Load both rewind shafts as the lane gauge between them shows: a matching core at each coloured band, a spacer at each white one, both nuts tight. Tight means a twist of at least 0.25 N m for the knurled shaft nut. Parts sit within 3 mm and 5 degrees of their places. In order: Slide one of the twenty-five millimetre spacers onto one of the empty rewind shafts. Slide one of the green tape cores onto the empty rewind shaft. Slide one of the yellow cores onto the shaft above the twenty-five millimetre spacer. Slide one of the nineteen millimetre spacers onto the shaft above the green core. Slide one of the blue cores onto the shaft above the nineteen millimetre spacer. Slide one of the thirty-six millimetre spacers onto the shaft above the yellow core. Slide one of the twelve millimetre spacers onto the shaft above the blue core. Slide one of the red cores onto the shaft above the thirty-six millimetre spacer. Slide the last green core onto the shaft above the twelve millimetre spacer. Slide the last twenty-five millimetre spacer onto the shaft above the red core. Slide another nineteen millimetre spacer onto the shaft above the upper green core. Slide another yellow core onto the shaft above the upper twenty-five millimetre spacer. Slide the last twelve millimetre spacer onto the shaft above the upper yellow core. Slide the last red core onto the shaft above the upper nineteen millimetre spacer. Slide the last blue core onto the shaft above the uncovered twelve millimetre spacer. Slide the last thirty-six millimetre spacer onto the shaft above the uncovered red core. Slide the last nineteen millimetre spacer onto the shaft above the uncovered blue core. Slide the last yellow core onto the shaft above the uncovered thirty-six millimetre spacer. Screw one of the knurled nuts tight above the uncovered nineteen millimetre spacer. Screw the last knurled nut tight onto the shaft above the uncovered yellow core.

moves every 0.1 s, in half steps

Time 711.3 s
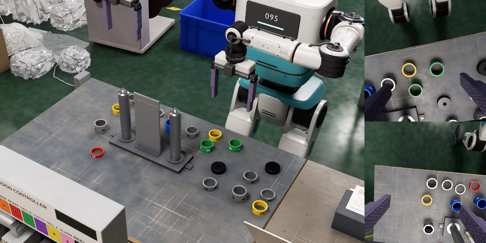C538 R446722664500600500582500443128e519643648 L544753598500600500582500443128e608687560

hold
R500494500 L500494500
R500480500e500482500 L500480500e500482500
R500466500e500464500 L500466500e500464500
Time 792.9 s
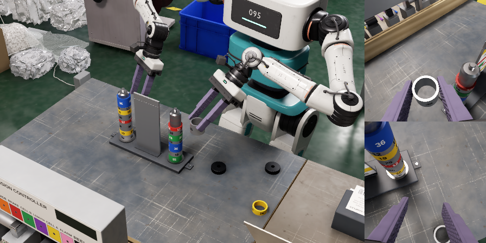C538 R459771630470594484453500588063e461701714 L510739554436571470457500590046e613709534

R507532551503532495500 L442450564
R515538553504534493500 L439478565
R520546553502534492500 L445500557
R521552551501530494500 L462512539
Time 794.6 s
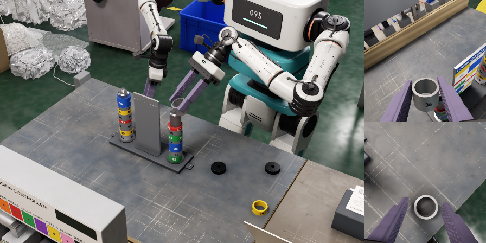C538 R465790649474596498491500600063e464705722 L496733566439570463453506588047e588705540

hold
L494504520507506504500
L506492501501502503500
R498502504 L506478497496500512500
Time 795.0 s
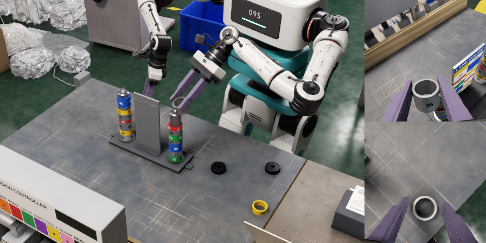C538 R464790650474597498491500600063e464705722 L496732566437568463454506589046e589705540

L507474495493502521500
R502500496 L505486498492502525500
L495496506490502524504
L485502515490504524500
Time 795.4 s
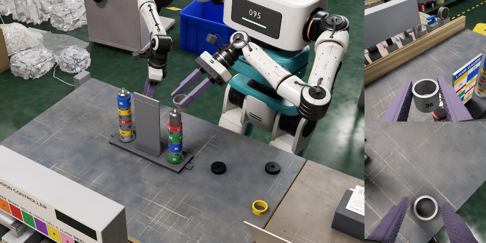C538 R465790649474597498491500600063e464705721 L496729567425553460454503589046e594708538

R499500502 L481502519492504525500
R499500502 L482506518493504526500
R499500502 L487508516494506524500
L495504509497504514500
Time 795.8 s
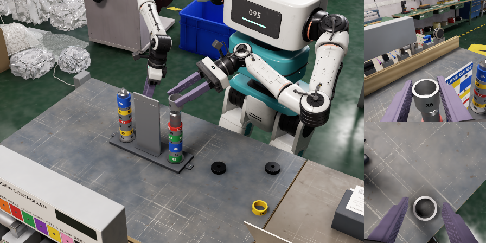C538 R464790650474597498491500600063e464705722 L493730571416537460457500590046e597715540

L499500502
hold
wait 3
R502512501 L498500499498500504500
R504524502 L498500499496500507500
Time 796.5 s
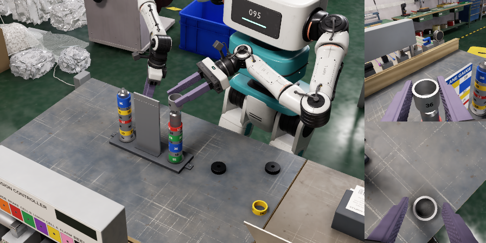C538 R464790650474597498491500600063e464705722 L493730571416536460457500590046e597716540

R502524501 L498514499
R500518500500500500495 L500528500499500502500
R500512500 L500532500
L500532500
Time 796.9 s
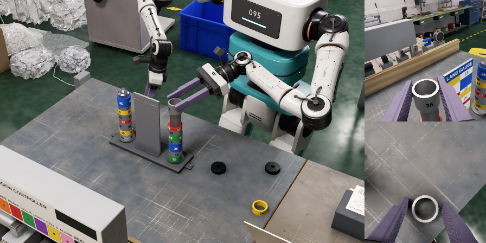C538 R465795650474597498491500600063e464707721 L493734570415533460457500590046e599719541

R500502500500500500495 L500538500
L500546500
R500500500500500500495 L500542500
L500536500500500500517
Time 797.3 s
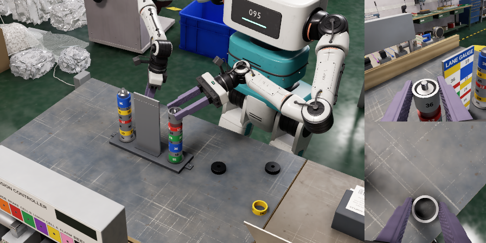C538 R465795650474597498491500600049e464707721 L493744570415533460457500590046e601723542

R500500500500500500495 L500522500
L500512500
R500496500500500500495
R500492500
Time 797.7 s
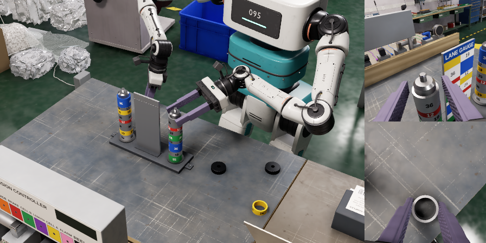C538 R465795650474597498491500600046e464707721 L493747570414533460457500590061e602725543

R498484499500500500495
R497472496500498500500 L502500501
R493450487500492500500 L515500506
R487428477500488500500 L530504511
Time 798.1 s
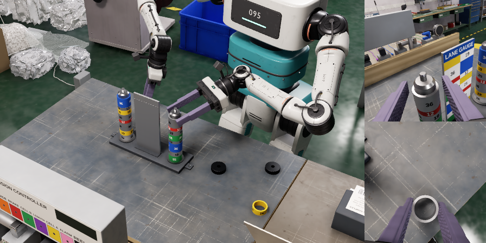C538 R464788649474597497488500599046e464705722 L494747571415533460457500590063e602725542

R481418467500484500500 L556518513502496496500
R477418458500478500500 L579532508504490493500
R473420452500474500500 L588546487505484491500
R469420450500472500500e487472477 L585556463506480489500
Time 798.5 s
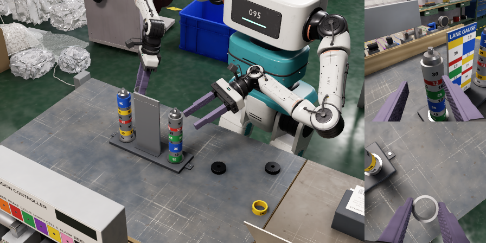C538 R459770640475597493473500596046e462700719 L510754572419537455451500587063e611729543

R471420451500468500500 L576554440507478486500
R476418451500466500500 L568548425510476485500
R480416451499468502500 L565544414513472484500
R483416451499472502500 L560540410514472482500
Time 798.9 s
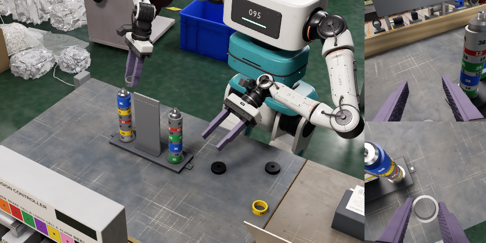C538 R454751629478597487450500586046e459694712 L526765556433549444436500577063e625727541

R486422445500474500500 L559538409516474481500
R490430436500476500500 L560536410518476482500
R494444425499478502500 L562538415516480486500
R494460416499482502500 L565542419513482489500
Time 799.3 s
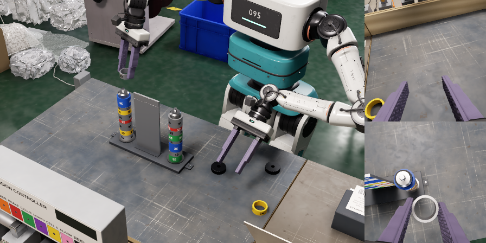C538 R451736615481597483434500575046e457690699 L539774536451564441423500564063e637719539

R494486420500488500500 L568546425512486490500e557464503
R495508432499492502500 L568546430508488493500e556464504
R494516454 L565544439505494496500
R495514475 L559540452
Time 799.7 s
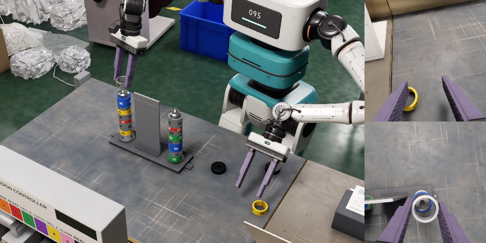C538 R450735600481597482429500571046e457690685 L554784520460571442418500557063e650712540

R498510490 L543528466500500500500
R498504499 L526518480
L512510490
hold
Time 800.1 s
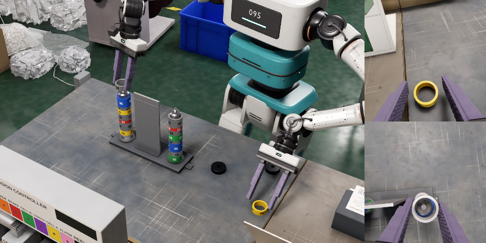C538 R450737599481596481429500571046e457690684 L561789515460571442418500557063e656710542

hold
R500500500
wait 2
R501498498
R504498497
hold
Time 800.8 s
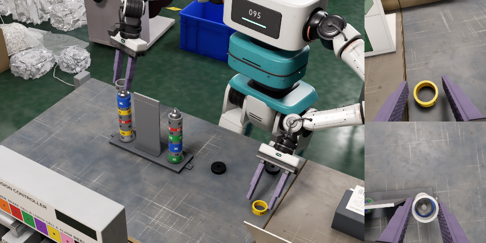C538 R450736599481596482429500571046e457690684 L561789515460571442418500557063e656710542

hold
hold
R500514500 L503512499
R500528500 L503524499
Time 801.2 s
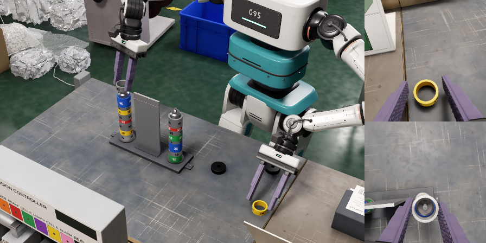C538 R450739599481596482429500571046e457691684 L561790515460571442418500557063e656710542

R499534502 L501524498
R499532502500500500517 L500518500500500500495
R500522500 L502510501
R500510500 L500506500
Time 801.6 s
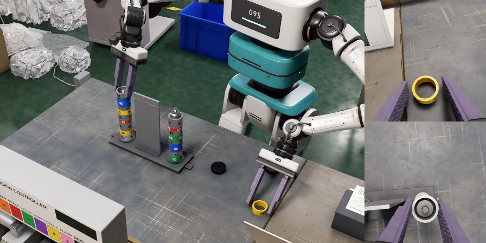C538 R450744599481596482429500571046e457694685 L562794515460571442418500557063e655712542

R500504500
L500500500
L500498500500500500495
R501498498
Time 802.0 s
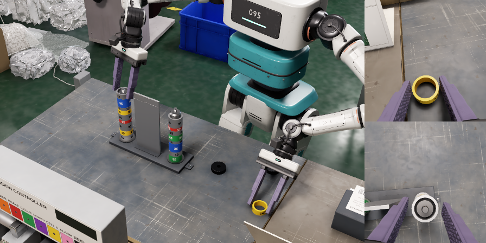C538 R450745599481596482429500571063e457694685 L561794515460571442418500557053e655712542

R499486497497500501500e499490506 L500500500500500500495
R498470495493500505500e499486506 L500500500
R498450490486500513500e498480512 L500498500500500500495
R499436484481500519500 L499494502
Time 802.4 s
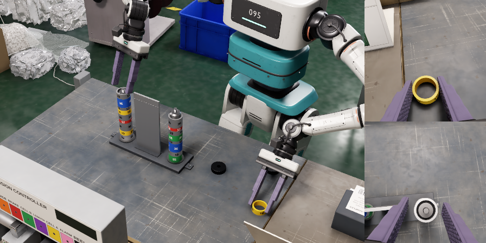C538 R450738597476594476429500571063e457691686 L561794515460571442418500557046e655712542

R505442473479500523500 L493486505
R511458461477498522500 L480476512
R521474448476498524500 L461462523500500500495
R528488438476498524500 L445446532
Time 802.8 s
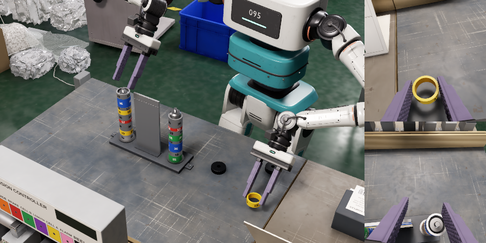C538 R453728587459581458429500570063e457689686 L555787519460571442418500557046e652713541

R532494431478498520500 L434436540500502500504
R531494432482498518500 L430434543500508500500
R523496447488498510500 L430432543500512500500
R512498468494500503500 L430432545500514500500
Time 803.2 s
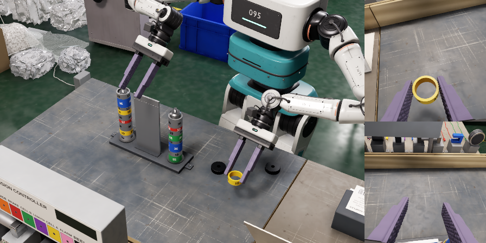C538 R459727574451571449428500569063e458691675 L540772528456571445422500562046e640714537

R505500487 L430430544500516500500
L430430547500520500500e440480485
L433430551499524502500
L438430554499524502500
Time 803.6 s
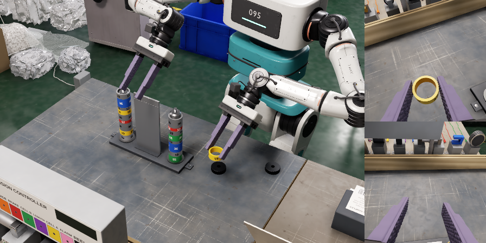C538 R459727573451571449428500569063e459691674 L525756539448570452433500574046e627711534

L444428556500524500500
L445426557500524500500
L446428560502524501500
L445432562502522501500
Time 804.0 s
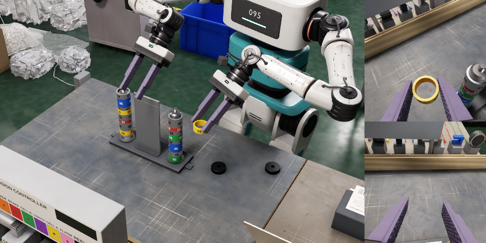C538 R459727573451571449428500569063e459692674 L512740552440571463447500585046e614704533

L441444566500518500500
L435458568500514500500
L435482563499510502500
L445504555499508502500
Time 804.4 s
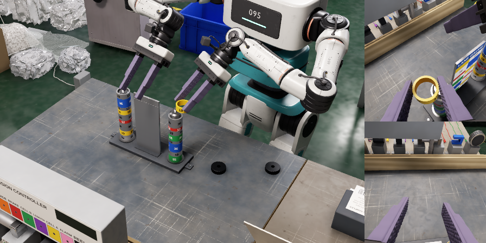C538 R459727573451571449428500569063e459692674 L498733567437571469456500590046e596700536

L461514536
L476514519502502501500
L488508510
hold
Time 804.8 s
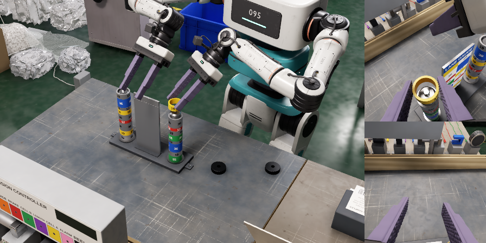C538 R459727573451571449428500569063e459692674 L494735571436571470457500590046e589701539

hold
hold
L501514498
L501530498
L501534498
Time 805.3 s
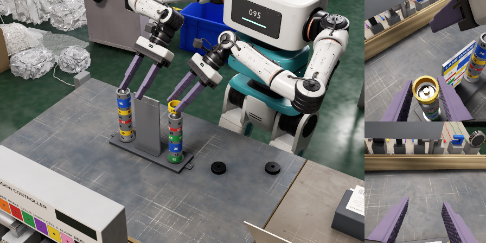C538 R459727573451571449428500569063e459692674 L494738571436571470457500590046e590703539

L501532498500500500516
L500522500
L500512500
hold
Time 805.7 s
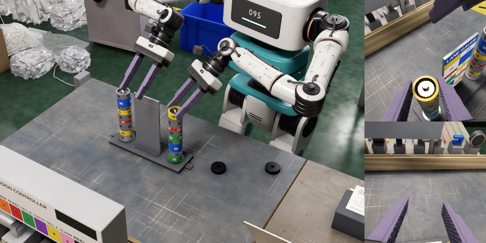C538 R459727573451571449428500569063e459692674 L494743571436570470457500590046e591706539

hold
hold
L502500501500498500500
L512498506504494500500
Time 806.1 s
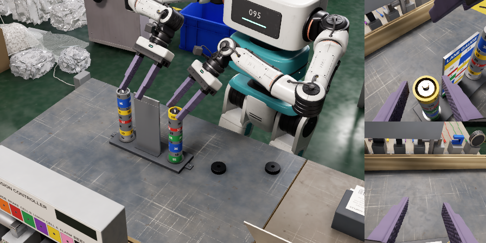C538 R459727573451571449428500569063e459692674 L494743571436570470457500590062e591706539

R503500499 L529500513512488499500
R514500498 L557510521522474500500
R532498499502500501500 L580522528533458501504
R560496502505498498500 L590536522542446502500
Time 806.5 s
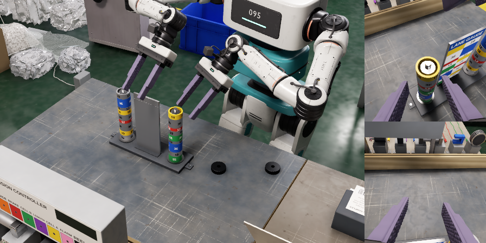C538 R463727573451571449428500569063e459691672 L506745575441575470440485579062e593710540

R583498509510498494503 L592550514549436501500
R596504519514496491500 L588556501549428501500
R602512524516496490500 L582554491549422501500
R599530527520496488500 L575550482547420500500e551524497
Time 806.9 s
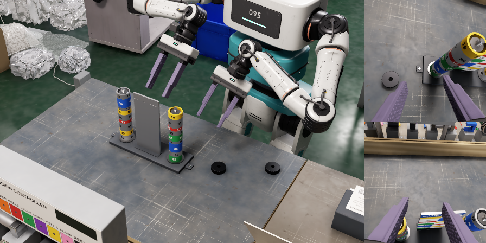C538 R483728577457578455426498567064e463689662 L525757576456585473411463527066e603723542

R594550524522494484500e522506453 L570546478544420498500e553494485
R586568517524492483500e521498459 L567540474541418499500e556502493
R579578509525492482500e523506460 L567538476539416498500e557502494
R572584501526492480500 L569540475536416496500e558502496
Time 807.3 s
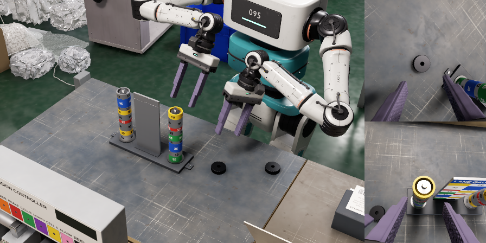C538 R503742581469589468422495563066e468690652 L541766571472594479416465458066e616724539

R565588493527490478500 L569540475532414494500e563512504
R559590486524490479500 L576544476531414493500
R555588477521492482500 L581548479529414492500
R550586465518492482500 L586552482525418491500
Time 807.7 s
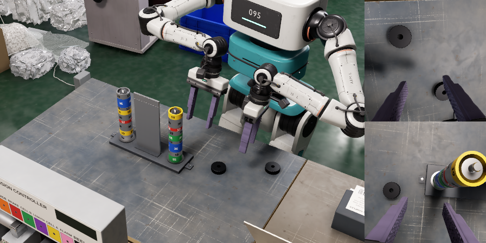C538 R516762577485598485418496556066e475700642 L558776566487599489462485409066e632726541

R546580454517492484500 L587554484519424490500
R543578448515494485500 L581554488514434489500
R542576445511494488500e567546458 L568552490512448490500
R537574454507496490500 L546540494508466493500
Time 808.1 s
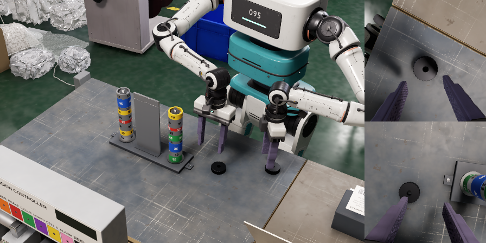C538 R526779567497600497414498552066e489710632 L575788563498600498511498401066e649724545

R532566465505496494500 L526524498504480497500
R523548478502498496500 L512512499501492498500
R514528489
R506514497 L499500502500500500500
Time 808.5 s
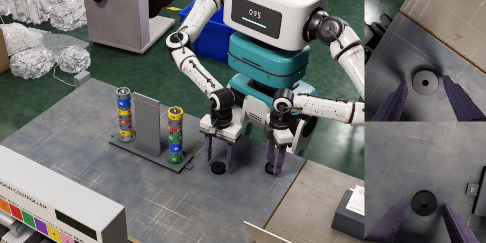C538 R532791562500600501414500550066e499715628 L579792562500600500520500402066e652724546

hold
hold
hold
R498516499
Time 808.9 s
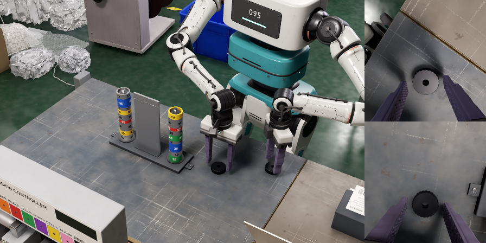C538 R532791562500600500414500550066e499716628 L579792563500600500521500402066e652724546

R500532500500500500495
R502526501
hold
hold
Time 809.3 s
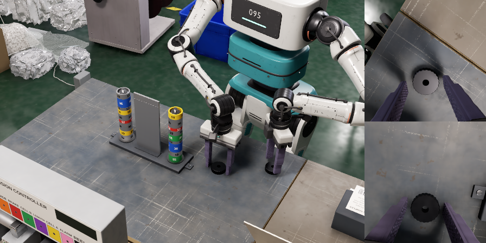C538 R532796562500600500414500550066e500718628 L579792563500600500520500402066e652724546

R500500500
R500500500500500500495
hold
R500500500500500500495
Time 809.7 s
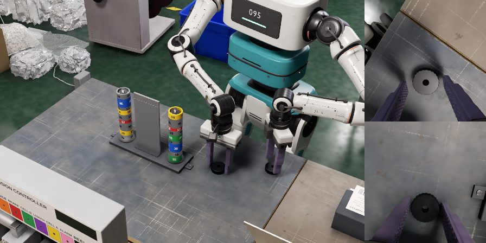C538 R533796562500600500414500550056e500718628 L579792563500600500520500402066e652724546

hold
R500500500500500500495
hold
R500500500500500500495
hold
R500498500
R500492500
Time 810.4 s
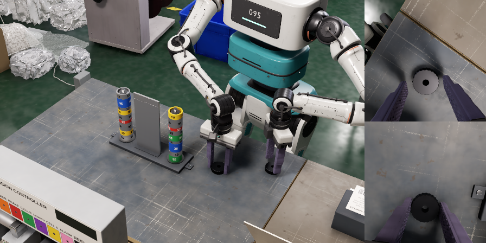C538 R532796562500600500414500550051e500718628 L579792563500600500520500402066e652724546

R497480501
R494466503
R485442512
R476422521
